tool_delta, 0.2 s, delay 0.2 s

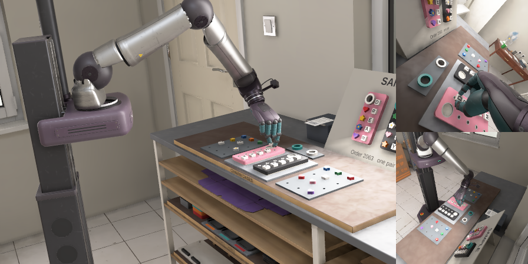R 190 568 1693, 0 100 0, 48 0 -88, 5, tips 15 33 125, 16 61 126, 7 45 62, -10 43 56, -22 42 51. Base. Camera 639, -3 29 96, 99 10 0

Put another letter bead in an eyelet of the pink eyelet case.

R502502506500501500495t502511497i502488496m500500500r499500499l501499501 B500500500
